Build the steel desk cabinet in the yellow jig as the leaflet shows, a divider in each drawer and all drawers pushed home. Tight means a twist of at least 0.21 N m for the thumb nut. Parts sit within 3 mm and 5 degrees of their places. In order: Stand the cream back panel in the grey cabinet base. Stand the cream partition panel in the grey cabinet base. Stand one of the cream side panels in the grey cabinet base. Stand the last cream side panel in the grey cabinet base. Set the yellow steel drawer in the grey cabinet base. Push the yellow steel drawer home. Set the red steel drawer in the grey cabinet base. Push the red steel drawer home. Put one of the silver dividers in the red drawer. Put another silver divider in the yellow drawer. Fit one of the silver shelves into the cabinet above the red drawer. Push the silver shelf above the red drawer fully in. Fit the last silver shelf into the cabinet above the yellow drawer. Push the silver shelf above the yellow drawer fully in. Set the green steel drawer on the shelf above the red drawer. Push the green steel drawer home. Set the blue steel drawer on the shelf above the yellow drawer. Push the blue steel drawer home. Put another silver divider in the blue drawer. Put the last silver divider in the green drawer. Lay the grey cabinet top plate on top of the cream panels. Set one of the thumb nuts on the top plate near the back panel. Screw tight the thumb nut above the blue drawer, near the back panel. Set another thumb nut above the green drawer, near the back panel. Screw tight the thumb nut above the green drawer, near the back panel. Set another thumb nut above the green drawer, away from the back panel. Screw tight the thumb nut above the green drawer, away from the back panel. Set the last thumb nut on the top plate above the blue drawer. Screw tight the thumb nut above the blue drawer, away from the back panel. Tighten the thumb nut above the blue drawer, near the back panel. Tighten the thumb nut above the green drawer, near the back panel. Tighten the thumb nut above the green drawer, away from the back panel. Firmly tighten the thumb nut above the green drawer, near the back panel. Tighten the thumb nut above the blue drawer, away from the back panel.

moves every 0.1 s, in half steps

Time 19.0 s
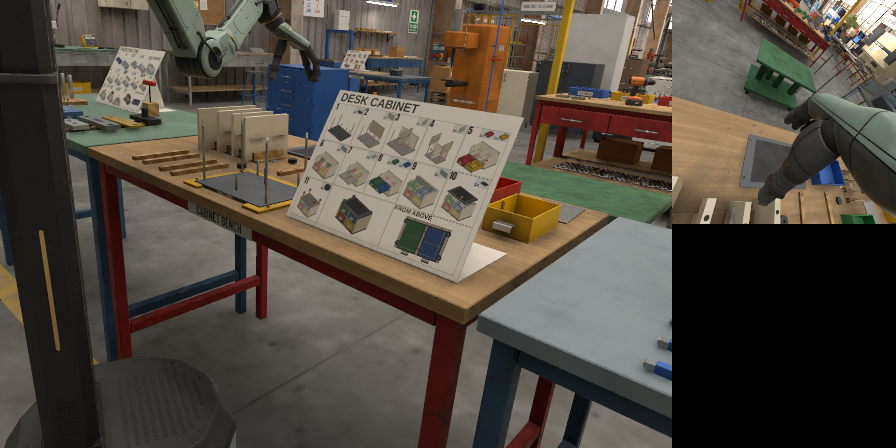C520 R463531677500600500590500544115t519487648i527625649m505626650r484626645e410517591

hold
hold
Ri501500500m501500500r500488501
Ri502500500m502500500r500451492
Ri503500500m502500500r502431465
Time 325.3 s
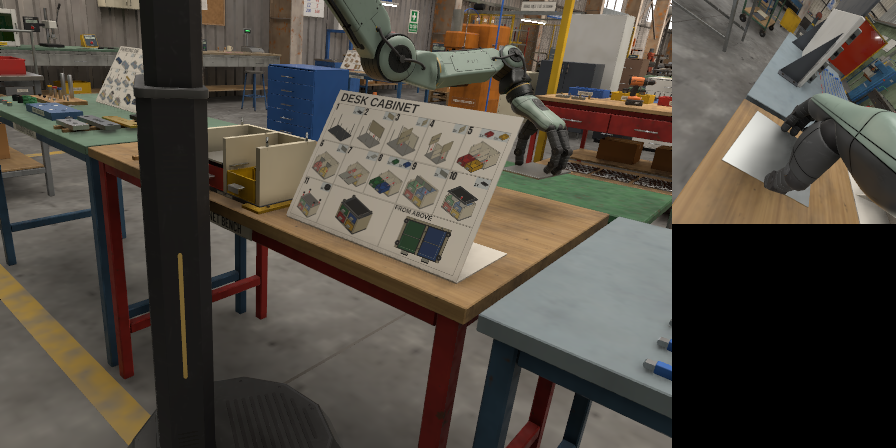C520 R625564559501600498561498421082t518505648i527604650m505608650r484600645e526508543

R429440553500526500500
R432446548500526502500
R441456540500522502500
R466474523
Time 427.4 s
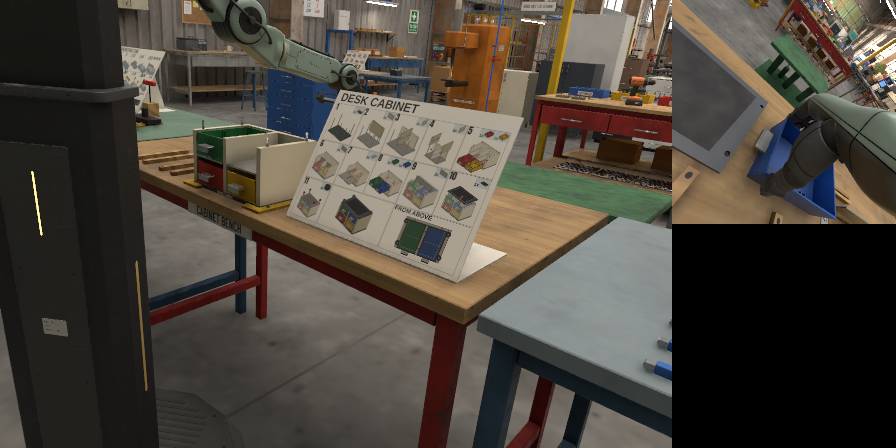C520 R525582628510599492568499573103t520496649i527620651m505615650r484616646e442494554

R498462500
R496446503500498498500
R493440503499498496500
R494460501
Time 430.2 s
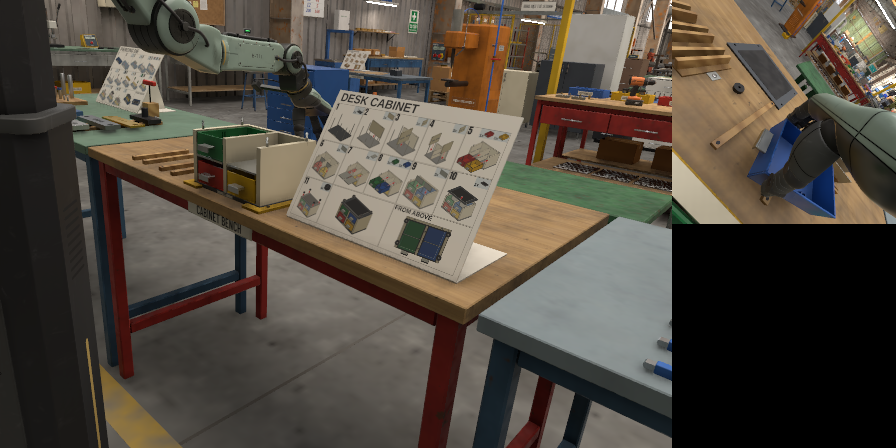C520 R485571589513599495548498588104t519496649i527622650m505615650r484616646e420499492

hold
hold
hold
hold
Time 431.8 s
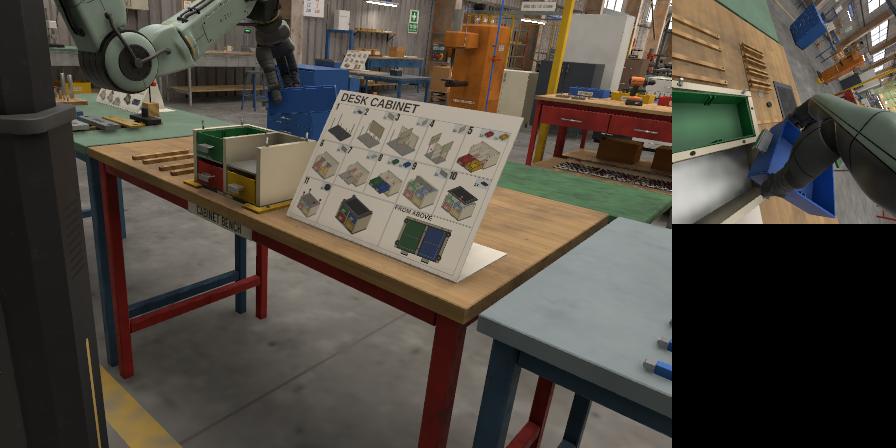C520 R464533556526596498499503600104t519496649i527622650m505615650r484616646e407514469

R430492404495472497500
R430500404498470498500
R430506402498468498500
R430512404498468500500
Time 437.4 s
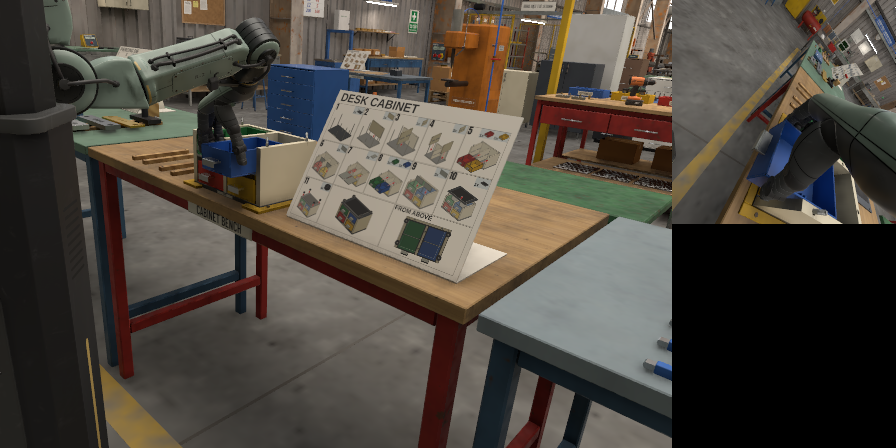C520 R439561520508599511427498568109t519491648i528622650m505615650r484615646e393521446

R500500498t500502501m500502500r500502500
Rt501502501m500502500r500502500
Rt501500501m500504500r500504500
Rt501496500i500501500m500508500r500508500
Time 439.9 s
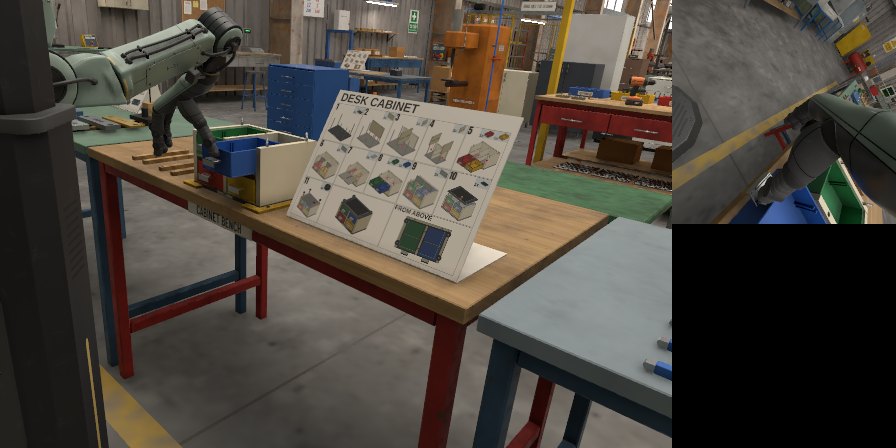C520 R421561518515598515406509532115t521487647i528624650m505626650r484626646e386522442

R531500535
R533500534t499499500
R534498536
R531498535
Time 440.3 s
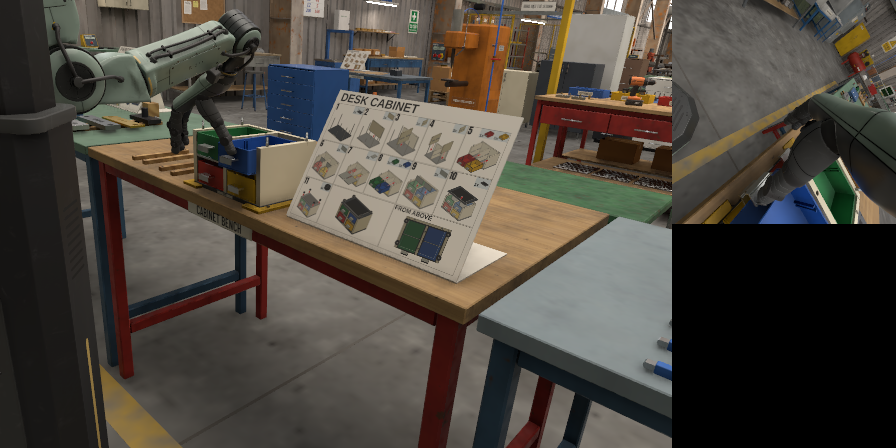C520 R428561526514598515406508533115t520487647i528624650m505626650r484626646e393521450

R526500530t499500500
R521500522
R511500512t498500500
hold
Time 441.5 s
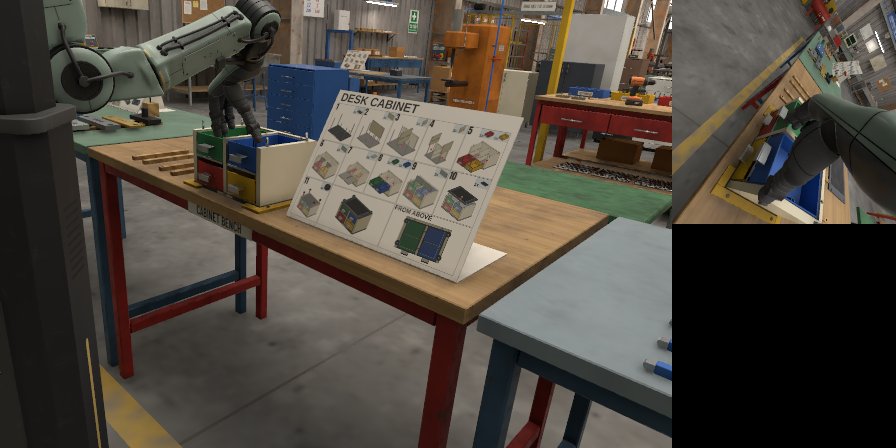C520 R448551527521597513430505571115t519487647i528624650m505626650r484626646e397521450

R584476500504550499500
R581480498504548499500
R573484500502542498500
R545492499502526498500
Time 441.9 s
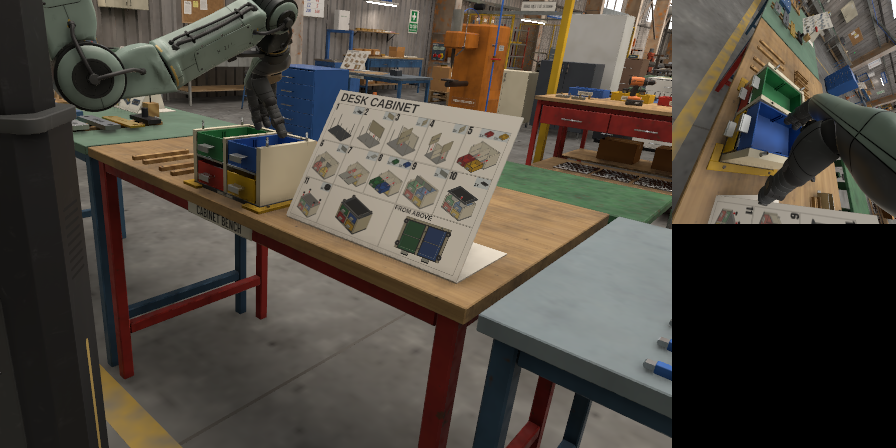C520 R465547527524597508458503591115t519487647i528624650m505626650r484626646e402520452

R514498499
R500500500
hold
hold
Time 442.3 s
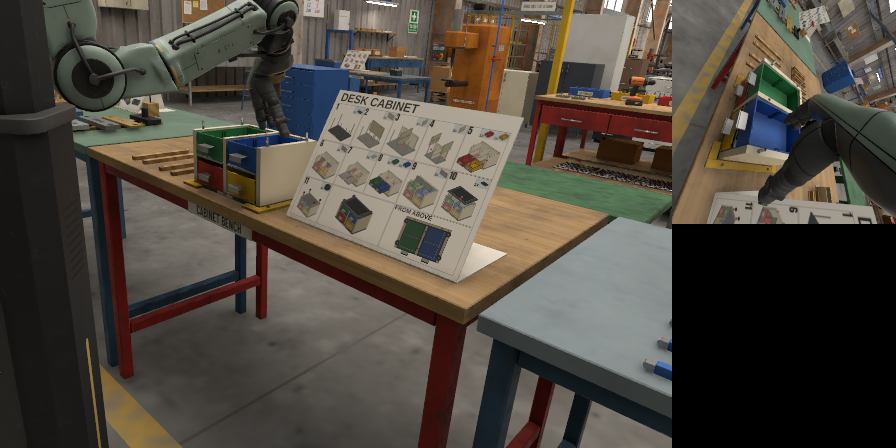C520 R466547527525597508459503591115t519487647i528624650m505626650r484626646e402520451

hold
hold
Ri501501500m501500500r500492501
Ri502501500m502500500r500459495
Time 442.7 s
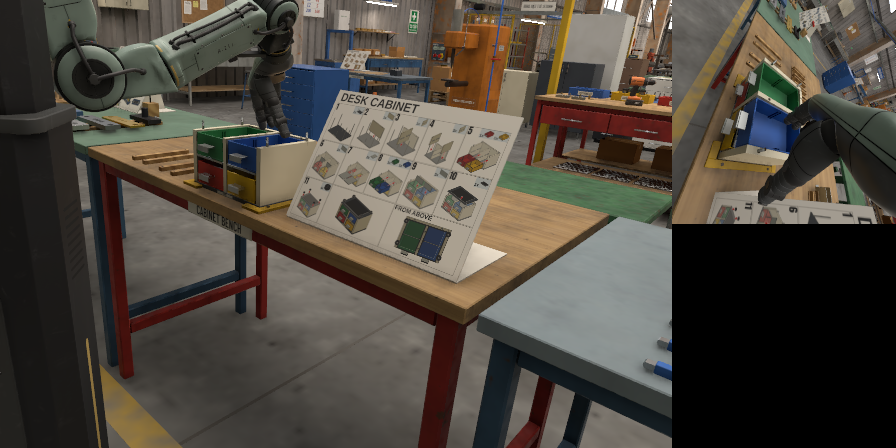C520 R466547527525597508459503591115t520487647i528624649m506626650r484619647e402520451

Ri503501500m502500500r502428465
Rm502500500r503438443
Rr503471445
hold
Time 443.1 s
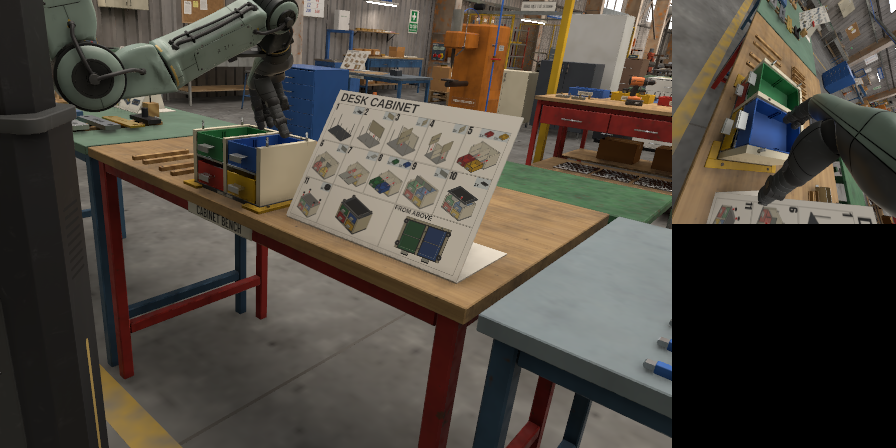C520 R466547527525597508459503591115t520487647i531625649m508626650r486548586e402520451

hold
Rr500501497
hold
hold
B502500500
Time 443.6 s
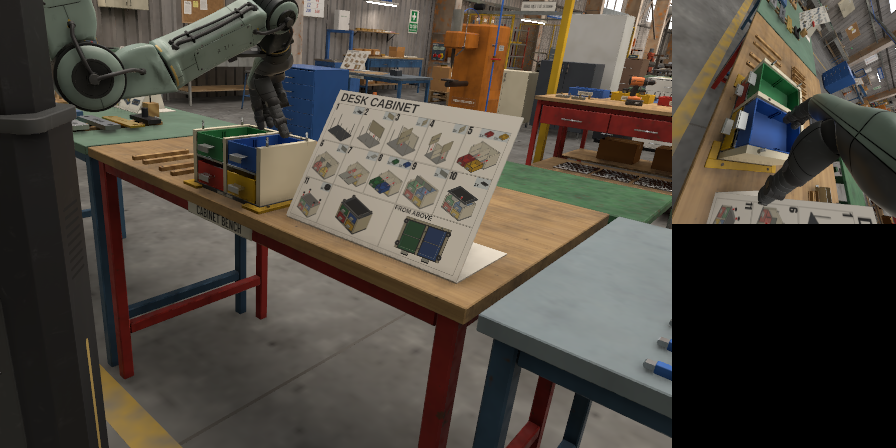C520 R466547527525597508459503591115t520487647i531625649m508626650r486549580e402520451

B508500499
B515500497
B522500495
B529500494
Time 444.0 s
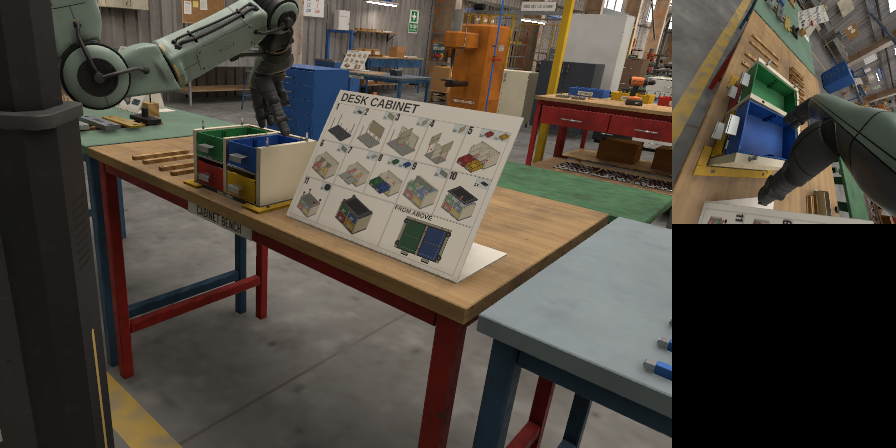C520 R466547534525597508460503591115t520487647i531625649m508626650r486549580e401520457

B535500493
B540500492
B546499492
B551499492
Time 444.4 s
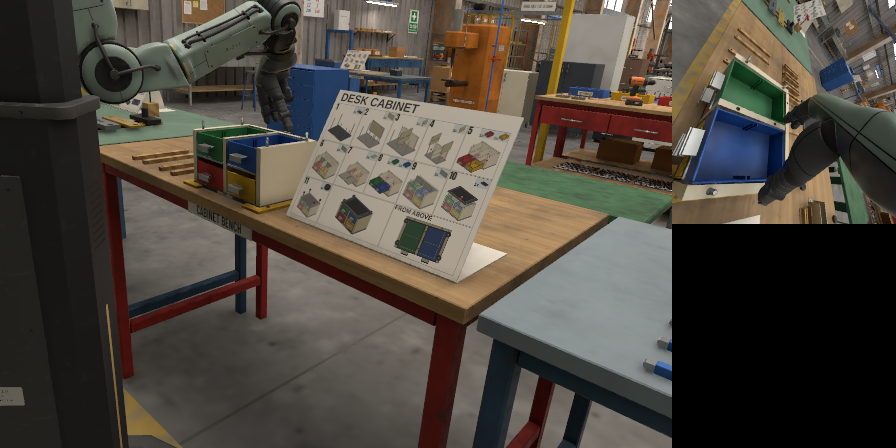C520 R467547550525597507462503592115t520487647i531625649m508626650r486549580e401520475

B554500493
B557500493
B560499490
B562499490
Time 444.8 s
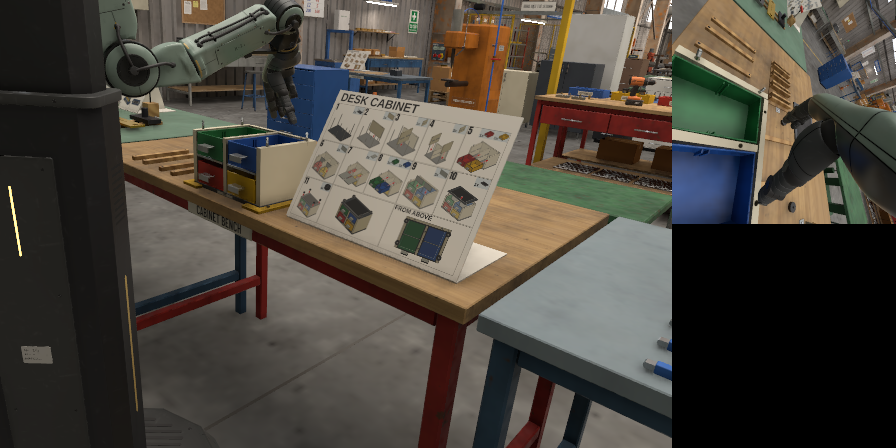C520 R468547574525597506464503593115t520487647i531625649m508626650r486549580e400520500

B562499492
B562499492
B562499492
B560500493
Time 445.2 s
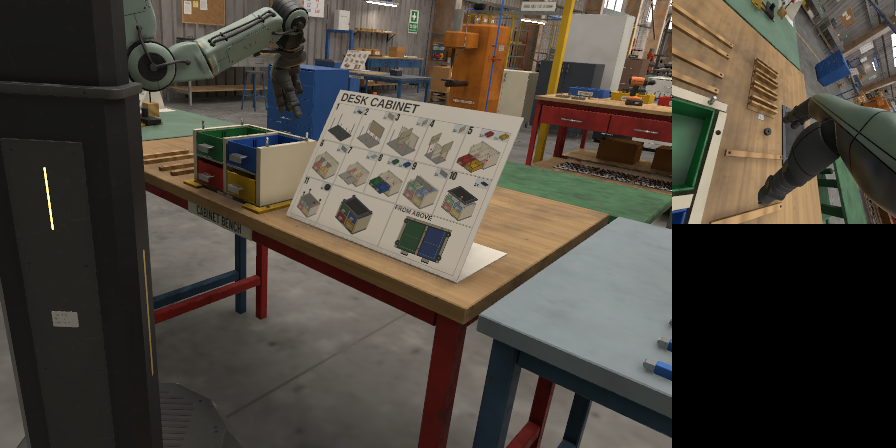C520 R469547600525597506467503594115t520487647i531625649m508626650r486549580e399520527

B557500493
B554500491
B550499492
B545500493
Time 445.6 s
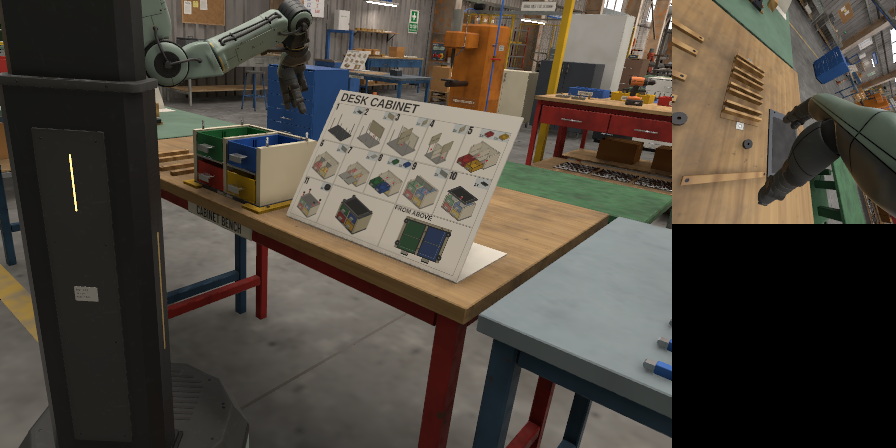C520 R471547621526597505469503595115t520487647i531625649m508626650r486549580e400520551

B540500496
B535500495
B529500495
B521500496
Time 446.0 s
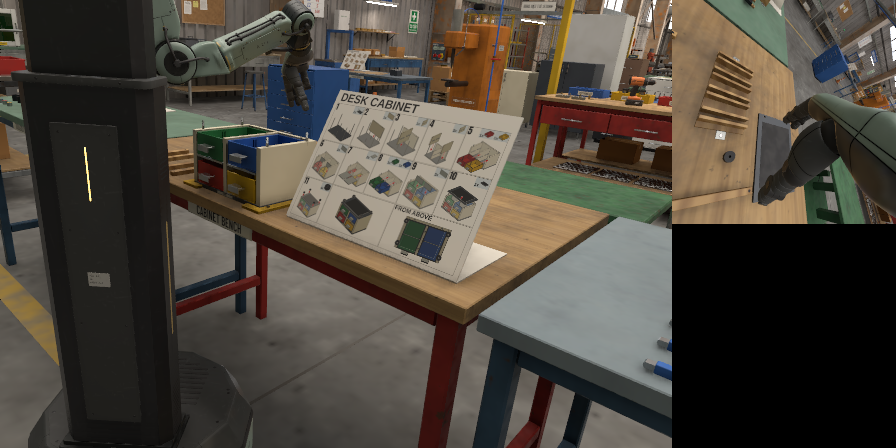C520 R473547635526597504470503595115t520487647i531625649m508626650r486549580e400520566

B514500498
B508500499
hold
hold
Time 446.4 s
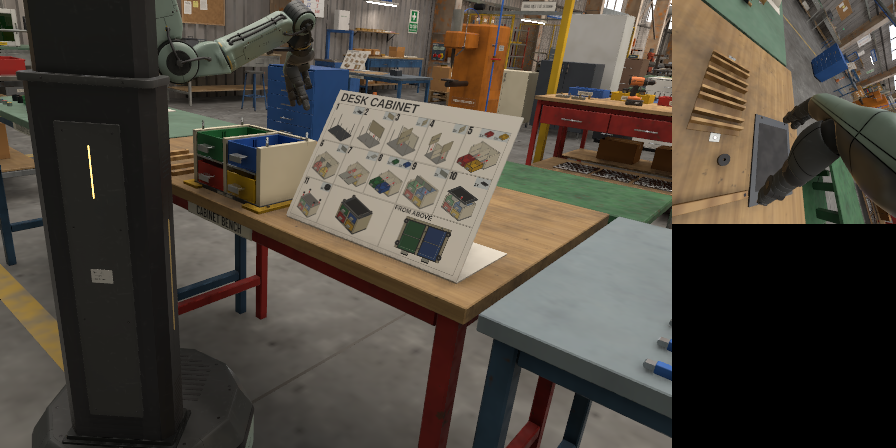C520 R473547637526597505471503596115t520487647i531625649m508626650r486549580e400520570

hold
hold
hold
hold
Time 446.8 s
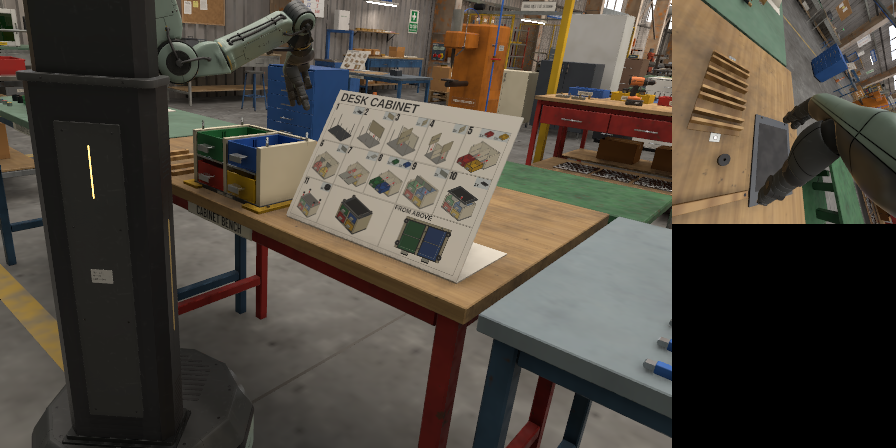C520 R473547637526597505471503596115t520487647i531625649m508626650r486549580e400520570

hold
R500506500
R500520500e500518500
R500534500e500536500
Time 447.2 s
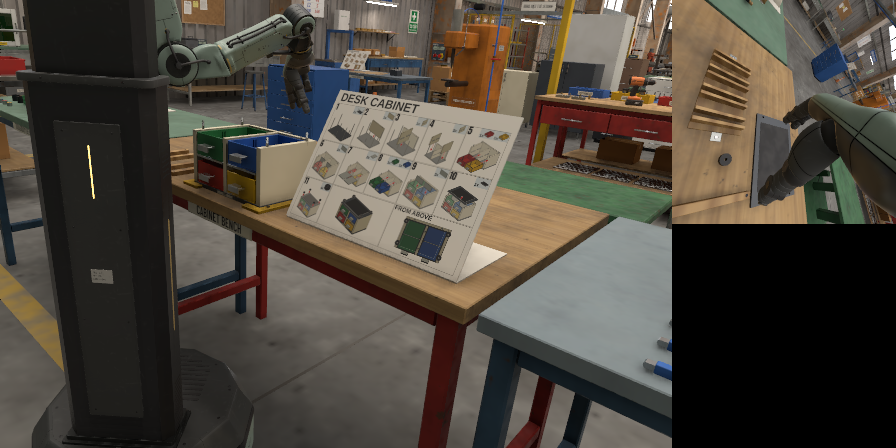C520 R473551637526597505471503596115t520487647i531625649m508626650r486549580e400521570

R500542500e500544500
R500538500e500542500
R500528500e502534500
R500512498e502516500
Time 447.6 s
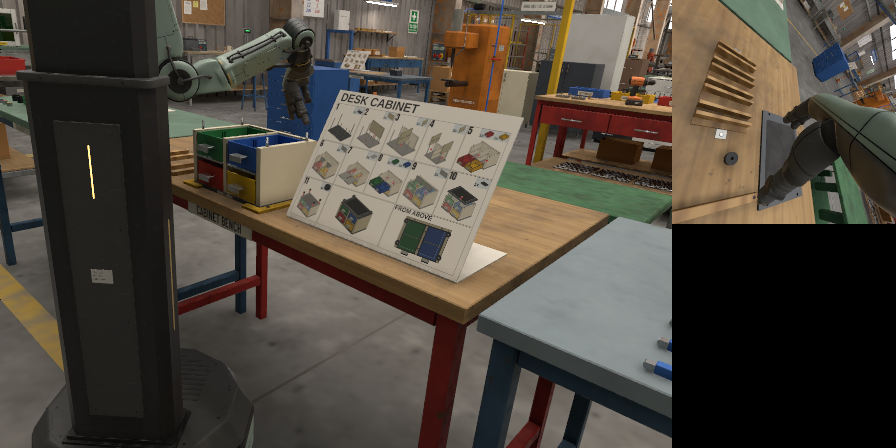C520 R473558637526597505471503596115t520487647i531625649m508626650r486549580e400530570

hold
R500500500
hold
hold
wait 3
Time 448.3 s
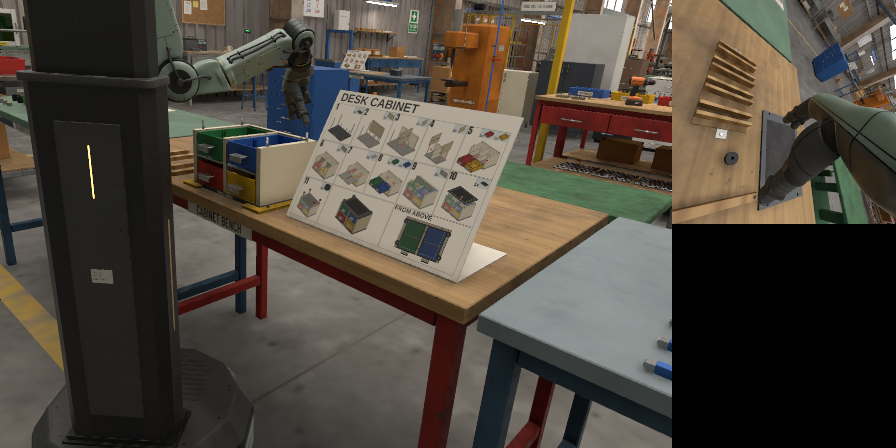C520 R473558637526597505471503596115t520487647i531625649m508626650r486549580e400530570

R529502484500510502500t500508502i500495501m500497500
R563502467501520504500t500511502i500491501m500493500
R585502457501528504500t500513500i500489500m500490499
R596502451501532504500t500510500i500490500m500490500
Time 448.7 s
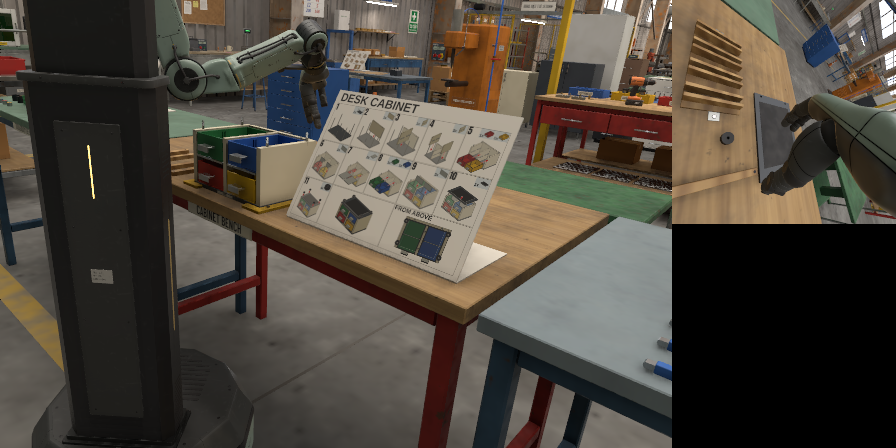C520 R488558629523597501487502599096t520501649i531613650m508617650r486549580e406529570

R602502447503534504500t500508500i500491500m500490500
R603502445503534504500t500509500i500491500m500490500
R603502443502534502500t500510500i500490500m500489500
R603502443502536502500t500509500i500489500m500489500
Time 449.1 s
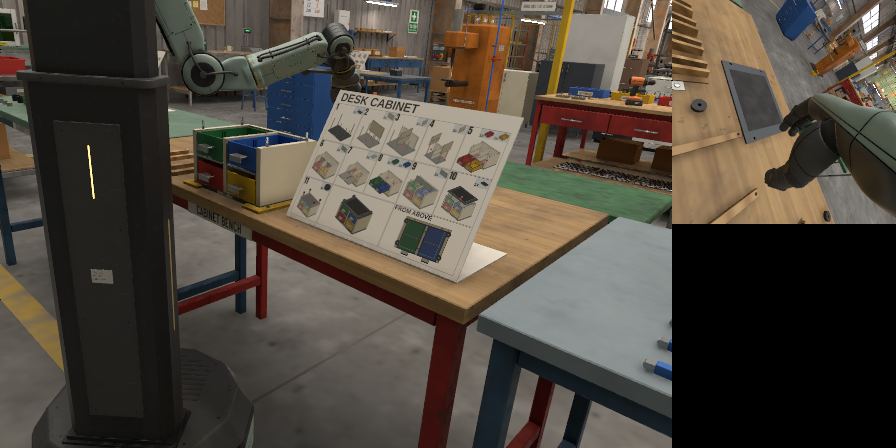C520 R510559616519598498513499599071t520512649i531601650m508603650r486549580e418525569

R605504441502536502500t500509500i500489500m500489500
R605504441502536502500t500509500i500489500m500490500
R603504441502536502500t500509500i500490500m500490500
R603504441504534499500t500509500i500490500m500490500
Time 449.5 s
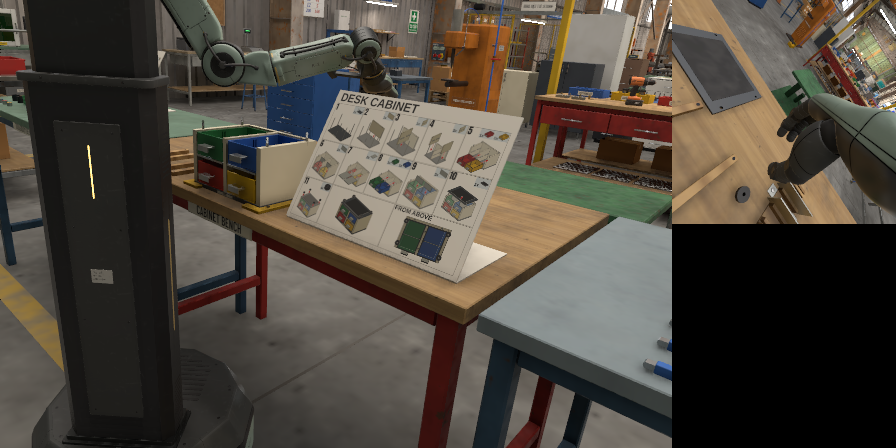C520 R533560603515599496539498592046t520523649i531587650m508589650r486549580e431519566

R601506444504534499500t500509500i500490500m500489500
R601510444504536499500t500510500i500489500m500489500
R593516445504534497500t500511500i500494500m500489500
R584524451502530498500t500505500i500495500m500495500
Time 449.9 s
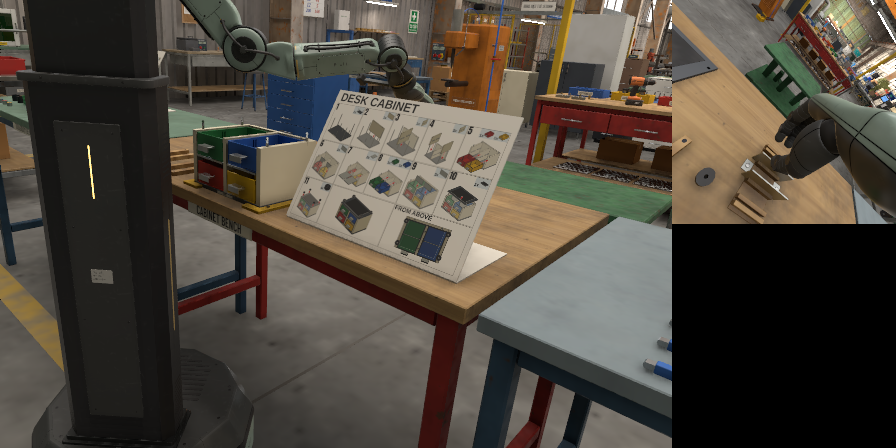C520 R555564590513599495562496579021t520535649i531575650m508575650r486549580e445510563

R557538467502520498500t500505500m500496500
R528546484500510498500t500503499i500497499m500498499r500500499
R507532497t500508498i500496499m500495499r500500497
R502508502499502496500t500501500i500500499m501500500r500499500
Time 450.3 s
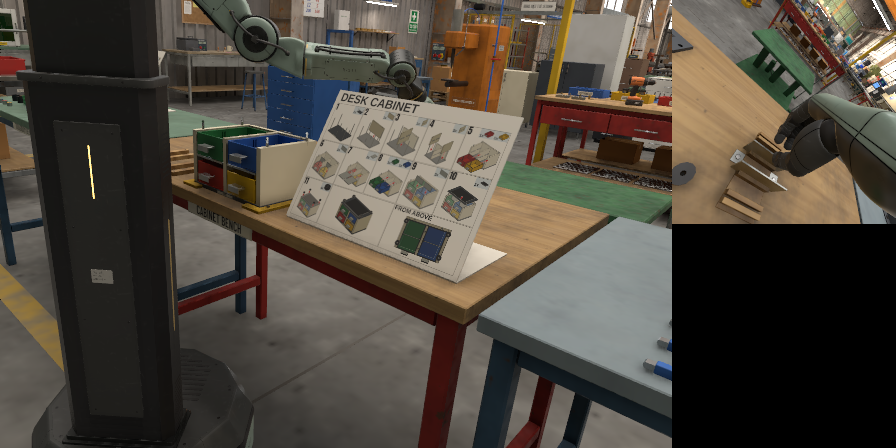C520 R561571587512599495567495574011t520541648i531571650m508571649r486549578e452503562

Ri500501500m500501500r500500501
hold
R500500500m500501500
hold
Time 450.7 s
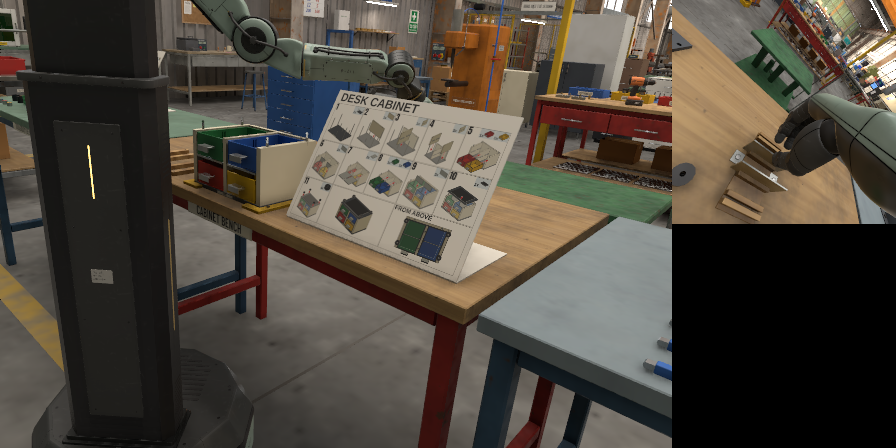C520 R561571587513599495568495574015t520539649i531573650m508573649r486549580e451504562

hold
hold
R498522502
R498544502
R500548500
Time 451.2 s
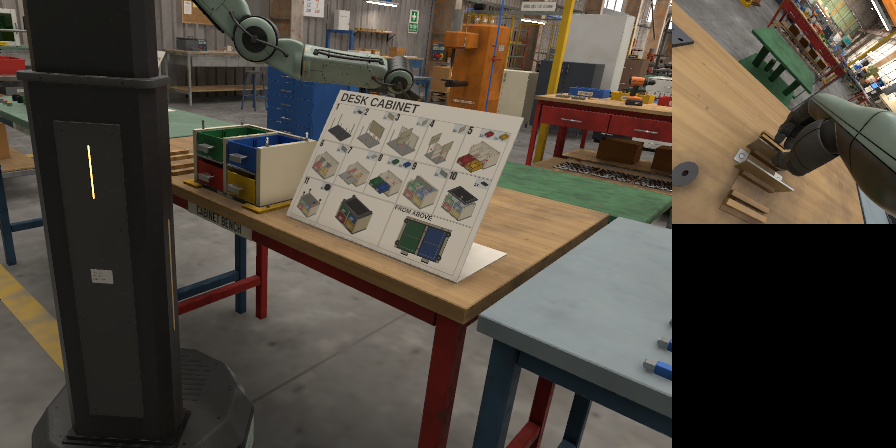C520 R560576587513599495568495574015t520539649i531573650m508573649r486549580e452503562

R502540498
R500524498
R498506500
hold
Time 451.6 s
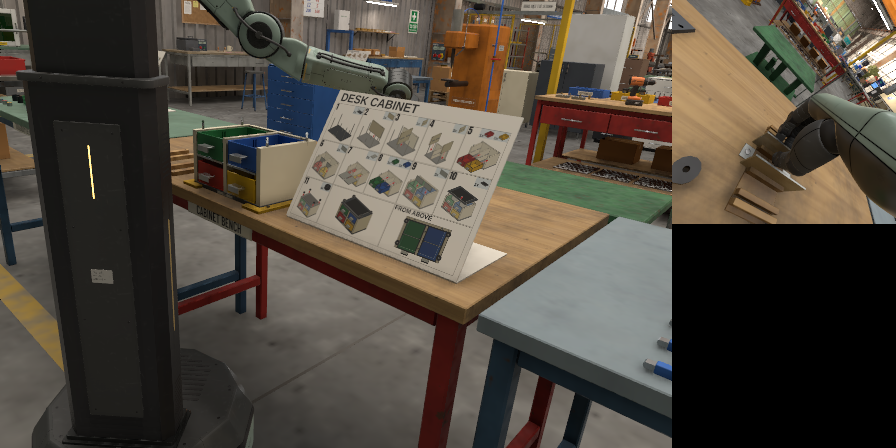C520 R561582587513599495568495573015t520539649i531573650m508573649r486549580e454501562

R498500498t500503499i500499500m500499500
Rt500506499i500496500m500496500
Rt500505500
Ri500496500m500495500
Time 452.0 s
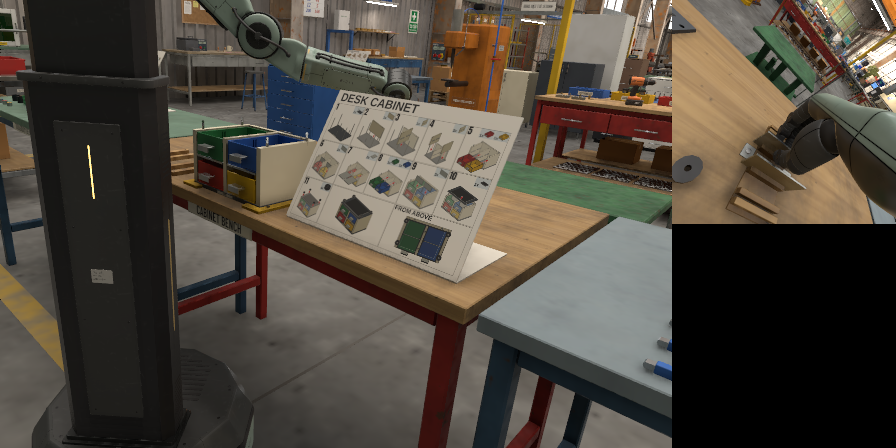C520 R560582587513599495568495574007t520544648i531570650m508570650r486549580e453502562

Rt500503500i500496500m500495500
Rt499504500i500496500m500495500
Rt499504500i500495500m500495500
Rt500500499i500499500m500499500
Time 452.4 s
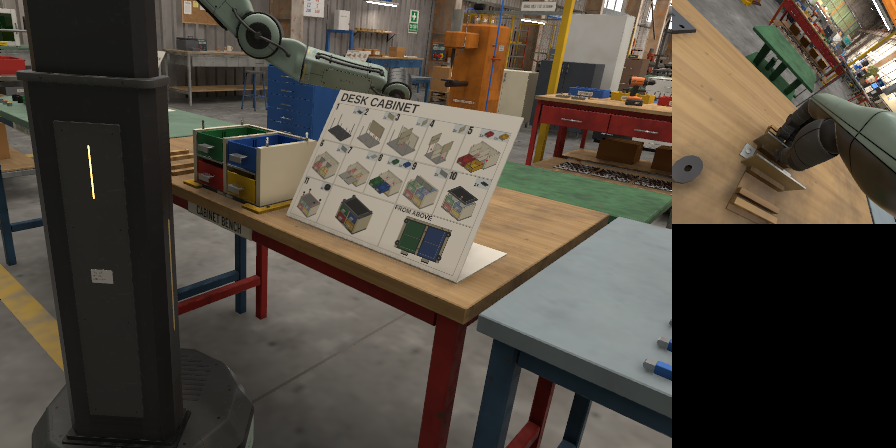C520 R560582587513599495568495574000t519546649i531565650m508565650r486549580e453502562

Rt501505498i499498499m499498499r500500499
R500500500t501511496i499497498m499496497r500500496
Rt501514496i499495498m499494497
Rt501513496r500500496
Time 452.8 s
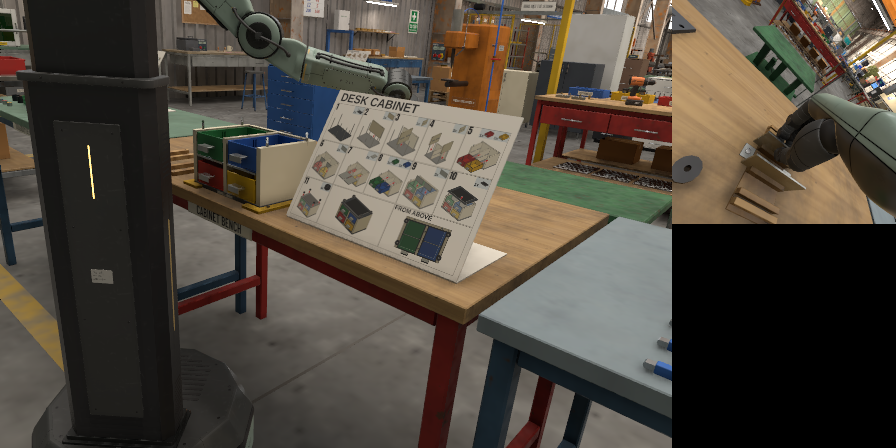C520 R561582587513599495568495574000t520547648i531565650m508565650r486549577e453502562

Ri499494498m500494497r500500497
Rr500500497
Rr500501497
R500494500r500501497
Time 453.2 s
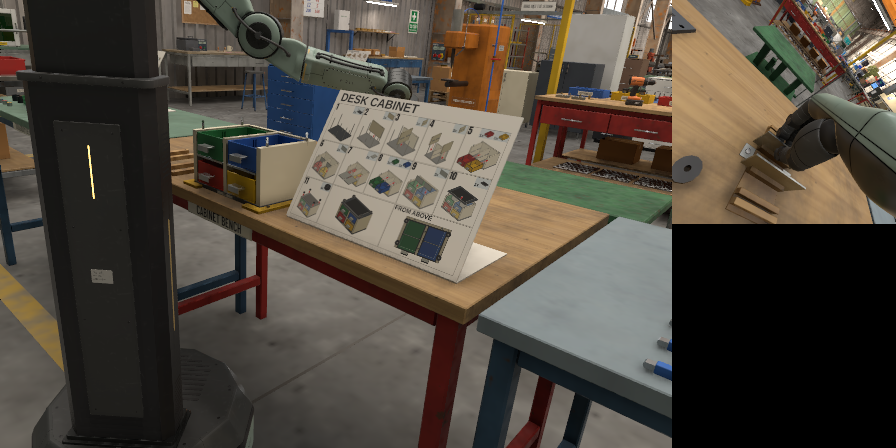C520 R561582587513599495568495574000t520548648i531565650m508565650r486549573e453502562

R500470500
R496446501r500501497
R482442493
R465450487500498500500
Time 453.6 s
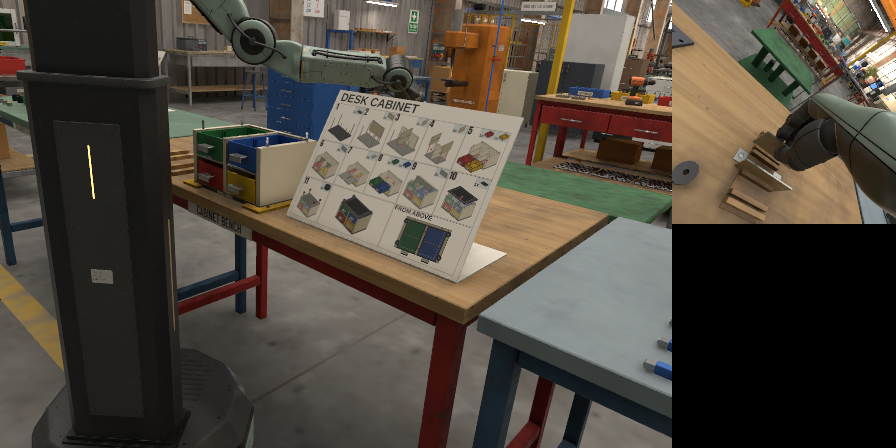C520 R559572586514599495568495574000t520548648i531565650m508565650r486550569e449506561

R457456480r500501498
R449460477500498500500
R440464473500498498500
R431466471
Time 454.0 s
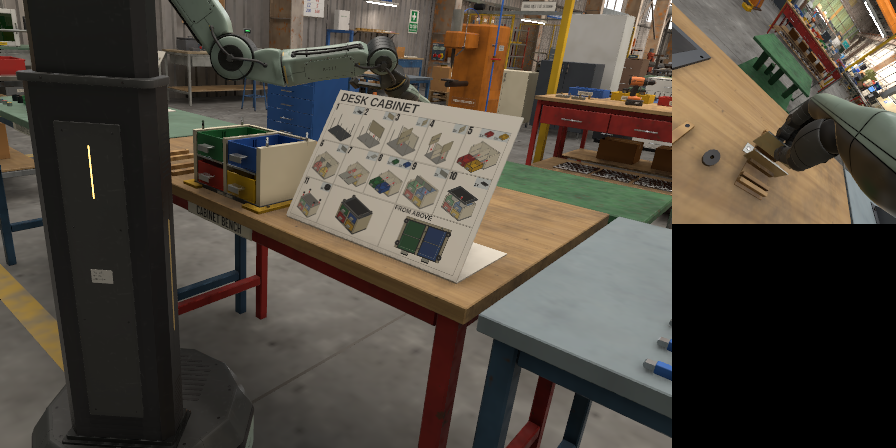C520 R550564582515599495566494574000t520548648i531565650m508565650r486551567e437516559

R422466466500498500500
R411466462500498500500
R404466458
R398466457500498500500
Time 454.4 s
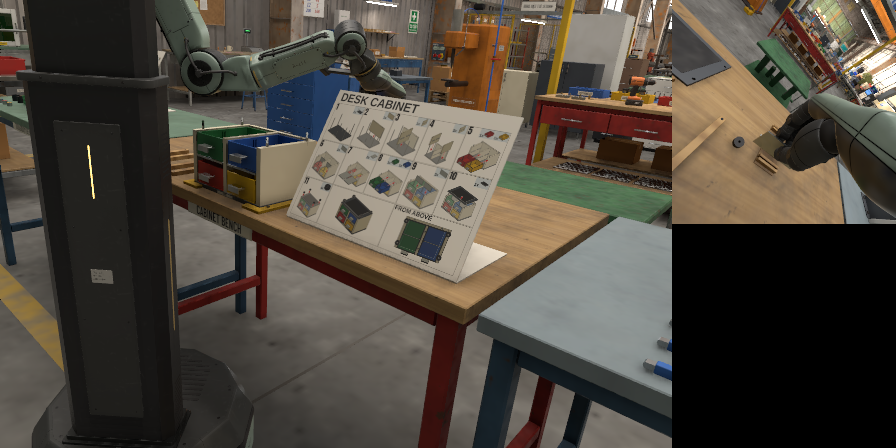C520 R529554573518598495566492575000t520548648i531565650m508565650r486551567e420524557

R394468456498498500500
R394468456498500500500
R394468456498500500500
R391472454496500501500
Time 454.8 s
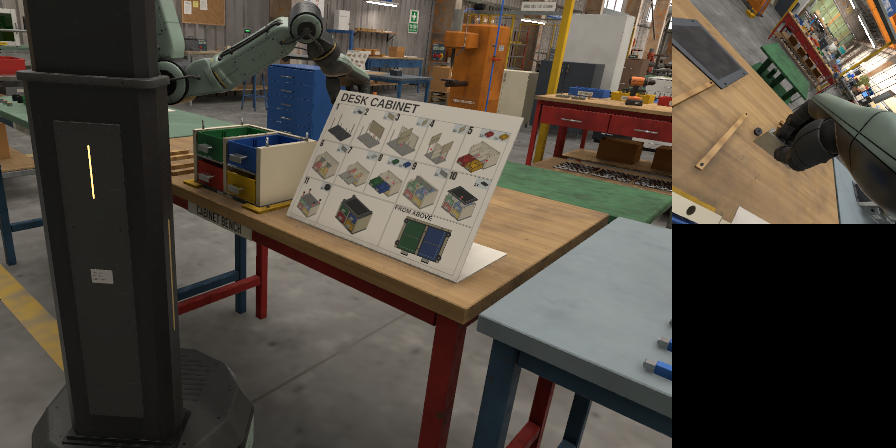C520 R505547563520598494565491575000t520548648i531565650m508565650r486551567e402530555

R391472454496500501500
R393472454
R393476452496500503500
R391480452494502501500
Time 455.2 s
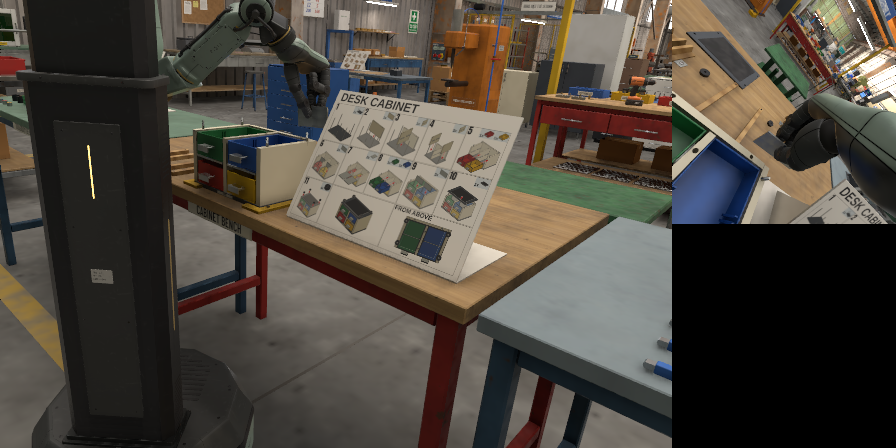C520 R481540553521597492565492575000t520548648i531565650m508565650r486551567e386533557

R394488456
R400500458496502503500
R426520468494502503500
R466542484496502503500
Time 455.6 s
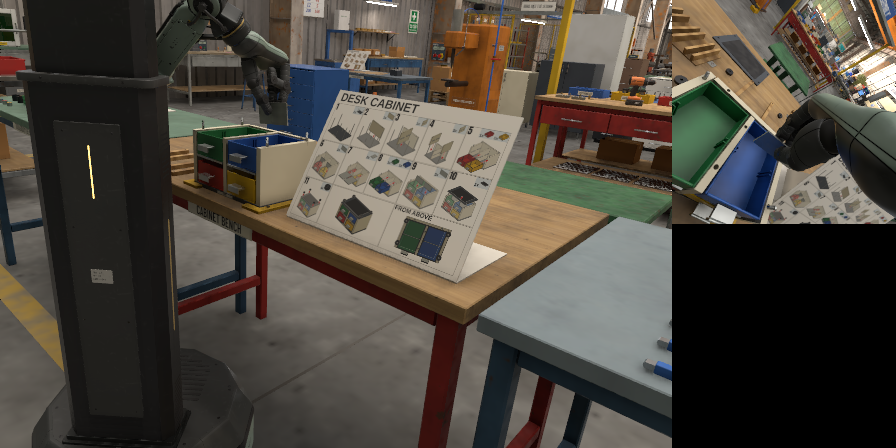C520 R460540544522597489567493574000t520548648i531565650m508565650r486551567e372532565

R491540496
R500520500
R500504500
hold
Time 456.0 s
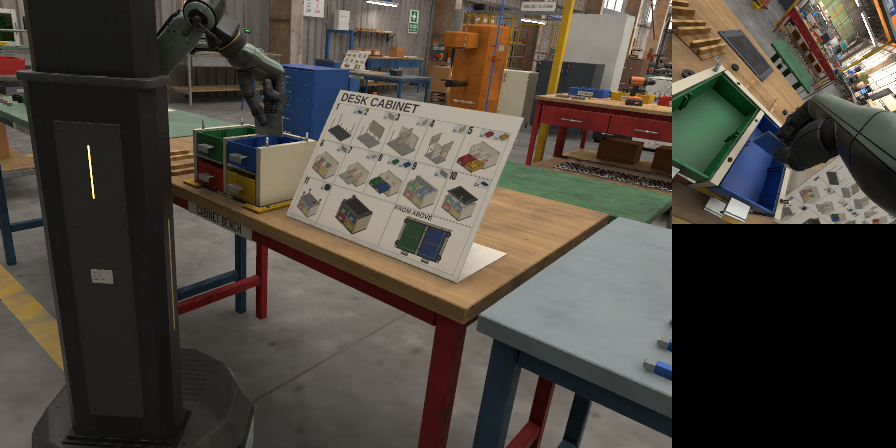C520 R459546544521597488567494574000t520548648i531565650m508565650r486551567e369532568

hold
hold
hold
R502504500500496500500
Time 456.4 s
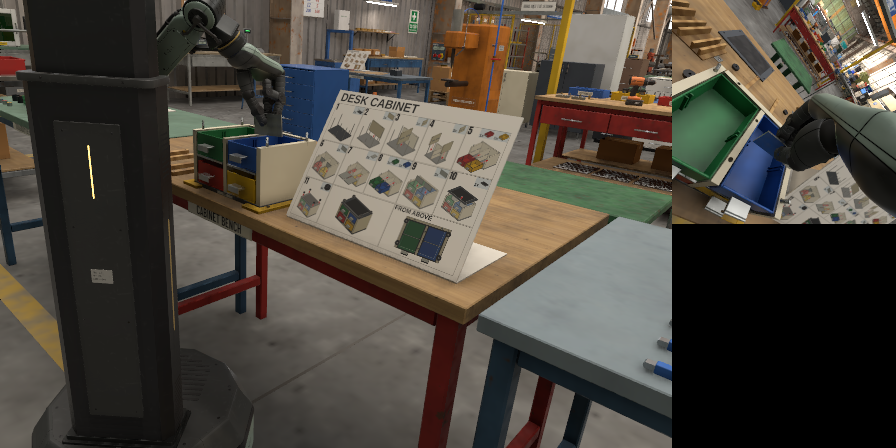C520 R459546544521597488567495574000t520548648i531565650m508565650r486551567e369532568

R502506500502492500500
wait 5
R500500500
hold
hold
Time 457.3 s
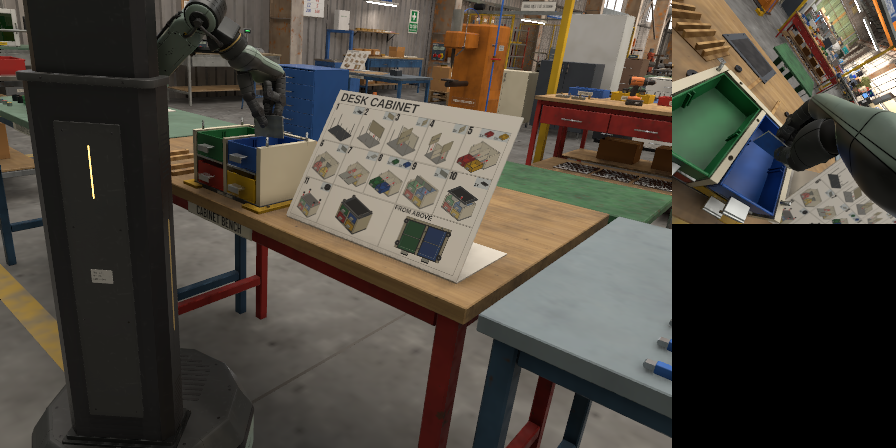C520 R460546544521597490564494576000t520548648i531565650m508565650r486551567e370532567

hold
R500502502
R500504502
R500506500
R500508500
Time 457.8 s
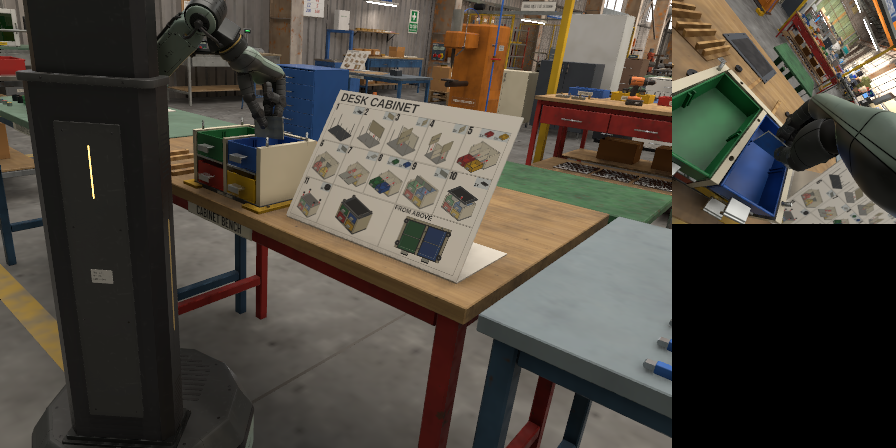C520 R460547544521597490564494576000t520548648i531565650m508565650r486551567e369532567

R500508500
R498506502502498500500
R496506503
R498506500503500504500
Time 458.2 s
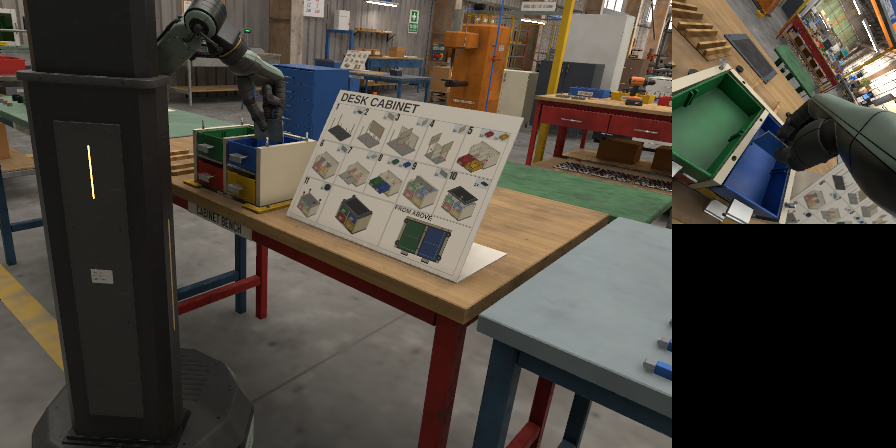C520 R459549544522597491564493577000t520548648i531565650m508565650r486551567e369532568

R502508498505500507500
R504508497505500507500
R504508497t502512496
R502508500503500504500
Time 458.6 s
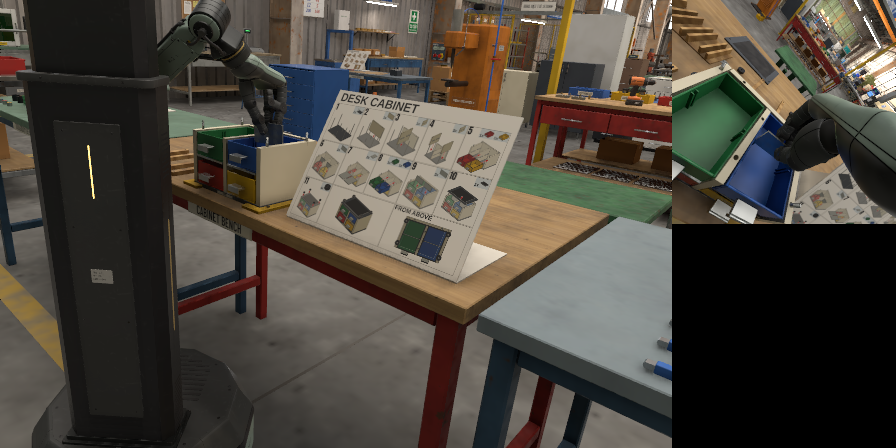C520 R460551544517598494564493576000t520548648i531565650m508565650r486551567e371532566

R502508500503500504500
R502506498502500502500
hold
R500500500
